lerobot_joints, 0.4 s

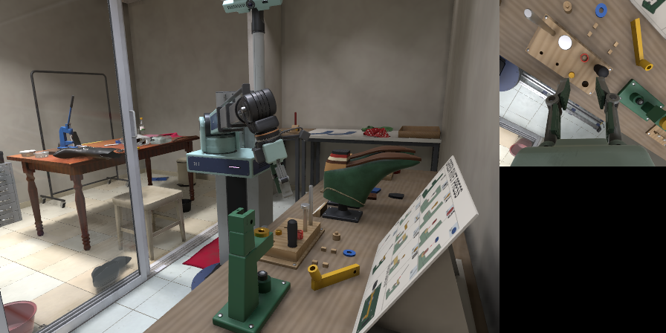R joints -41 98 141 141 15 -94 94, 575 536 174, -12 23 -96, 78 62 5, 41. Torso joints 597. Base. Camera 1337 843 420, -86 -46 -22, -46 89 -3
{"j1.pos": -41.1, "j2.pos": 98.2, "j3.pos": 140.7, "j4.pos": 140.7, "j5.pos": 15.0, "j6.pos": -94.5, "j7.pos": 93.7, "grip.pos": 43, "t1.pos": 597.1, "forward.pos": 0.0, "left.pos": 0.0, "turn_left.pos": 0.0}

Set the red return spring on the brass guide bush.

{"j1.pos": -48.0, "j2.pos": 93.6, "j3.pos": 152.5, "j4.pos": 152.4, "j5.pos": 1.0, "j6.pos": -93.4, "j7.pos": 94.2, "grip.pos": 43, "t1.pos": 597.2, "forward.pos": -0.2, "left.pos": 0.0, "turn_left.pos": 0.0}
